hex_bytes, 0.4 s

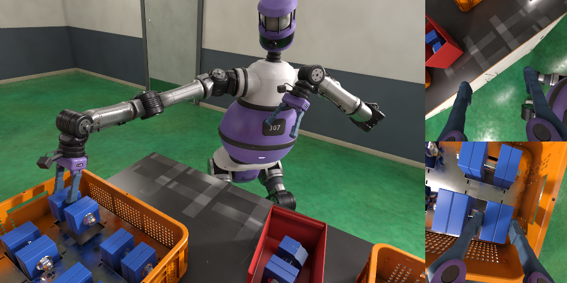R -393 505 566, -18 94 -29, -84 0 54, 47. L 265 373 813, -42 86 -30, -58 0 81, 100. Camera 622, 3 48 88, 100 -6 0

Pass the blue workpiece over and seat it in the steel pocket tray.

7D57F2889800800800A13800800800800800800000
